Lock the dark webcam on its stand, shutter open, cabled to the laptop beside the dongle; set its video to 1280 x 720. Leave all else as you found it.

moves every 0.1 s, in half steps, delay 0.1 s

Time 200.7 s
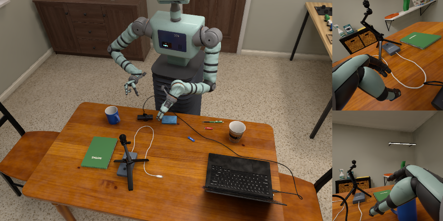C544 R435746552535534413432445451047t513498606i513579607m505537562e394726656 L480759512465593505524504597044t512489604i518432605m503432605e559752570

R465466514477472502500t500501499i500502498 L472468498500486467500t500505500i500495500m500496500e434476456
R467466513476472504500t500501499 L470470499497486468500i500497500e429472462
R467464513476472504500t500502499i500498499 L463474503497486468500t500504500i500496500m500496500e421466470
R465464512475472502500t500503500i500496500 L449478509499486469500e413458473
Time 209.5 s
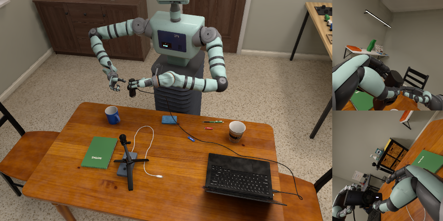C544 R429718532583482447454532417033t513508605i513571605m505537563e378689635 L448706522418535545555525580029t512484604i518443605m503442605e568713525

hold
R515490496503502504500t500501500i500498500
R527484489506502507500t500504500i500495500m500500499
R533484487506502507500t500502500i500498500m500500499
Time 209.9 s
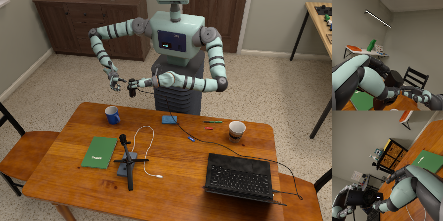C544 R432716531583485446453533418031t513509605i513569605m505537563e378688633 L448706522418535545555525580029t512484604i518443605m503442605e568713525

R533484487506502507500t500503500i500497500
R533486487506502507500t500507499i500493499m500500499
R531490486505502504500t500501500i500498500m500500501
R529490485i500502500m500500501
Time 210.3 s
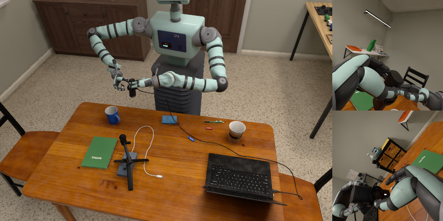C544 R438714527583491445450534420023t513514604i513563605m505537562e378684627 L448706522418535545555525580029t512484604i518443605m503442605e568713525

R524492487
R514496493
hold
hold
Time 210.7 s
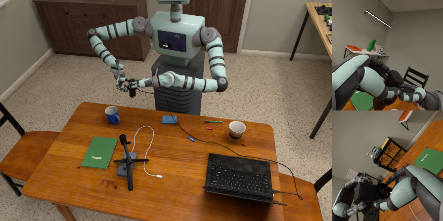C544 R442714525583491444450534420027t513512605i513567605m505537562e379684623 L448706522418535545555525580029t512484604i518443605m503442605e568713525

Rt500503500i500498500
Rt500505500i500495500
Rt500505500
Rt500505500i500496500
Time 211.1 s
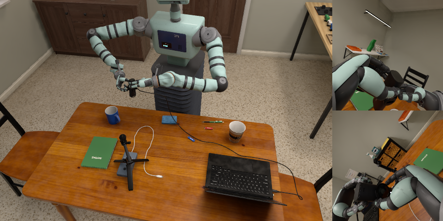C544 R441714525583491444450534420022t513516605i513564605m505537562e379684623 L448706522418535545555525580029t512484604i518443605m503442605e568713525

R504496502t500505500i500501500
Rt500501500i500499500
Rt500504499i500494499m500500499
Rt501508498i501489498m500500497
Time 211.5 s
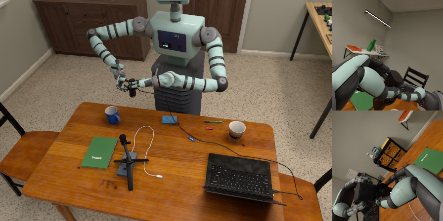C544 R442714525583491444450534420020t513518605i513563605m505537562e379684623 L448706522418535545555525580029t512484604i518443605m503442605e568713525

Rt501510498i501488498
Rt501510498i501488498m500500497
Rm500500497
hold
